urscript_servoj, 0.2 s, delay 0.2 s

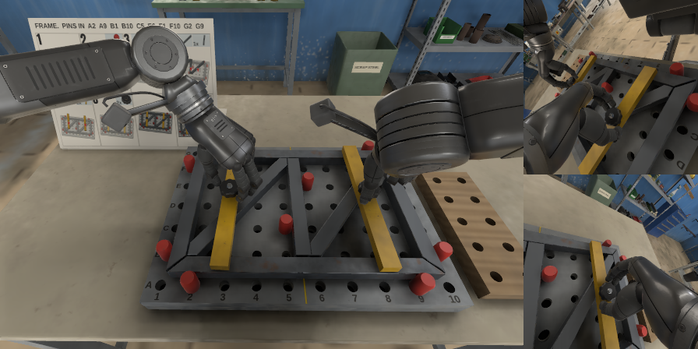R joints 139 40 -122 132 80 -86 120, 418 -193 102, -1 0 -100, 82 -57 -1, 39, tips 14 20 124, 24 73 125, 6 74 125, -10 41 62, -22 39 58. L joints 111 35 -98 97 134 -71 -64, 420 58 101, 0 1 -100, 49 87 1, 40, tips 15 -20 124, 24 -74 126, 6 -75 126, -10 -39 64, -22 -40 58. Torso joints 209. Base. Head 0 41. Camera 140 0 443, 67 0 -74, 0 -100 0
servoj([2.4298, 0.7008, -2.1275, 2.3010, 1.3890, -1.5013, 2.1020]) # right
rq_move(151) # right
set_thumb([0.014, 0.020, 0.124]) # right
set_index([0.024, 0.073, 0.125]) # right
set_middle([0.006, 0.074, 0.125]) # right
set_ring([-0.010, 0.041, 0.062]) # right
set_little([-0.022, 0.039, 0.058]) # right
servoj([1.9399, 0.6113, -1.7036, 1.6879, 2.3373, -1.2443, -1.1232]) # left
rq_move(149) # left
set_thumb([0.015, -0.020, 0.124]) # left
set_index([0.024, -0.074, 0.126]) # left
set_middle([0.006, -0.075, 0.126]) # left
set_ring([-0.010, -0.039, 0.064]) # left
set_little([-0.022, -0.040, 0.058]) # left
set_torso([0.209])
set_base([0.000, 0.000, 0.0000])
set_head([-0.0001, 0.7091])

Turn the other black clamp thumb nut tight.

servoj([2.4433, 1.0337, -2.1562, 2.3568, 1.2763, -1.0791, 1.2031]) # right
set_thumb([0.015, 0.020, 0.124]) # right
set_ring([-0.010, 0.041, 0.065]) # right
set_little([-0.021, 0.039, 0.059]) # right
servoj([2.2153, 0.7334, -1.9892, 2.0245, 1.9881, -0.7233, -0.1633]) # left
set_thumb([0.016, -0.019, 0.124]) # left
set_index([0.024, -0.075, 0.126]) # left
set_ring([-0.010, -0.040, 0.066]) # left
set_little([-0.021, -0.039, 0.060]) # left
set_base([0.000, 0.000, 0.0001])
set_head([0.0022, 0.7089])
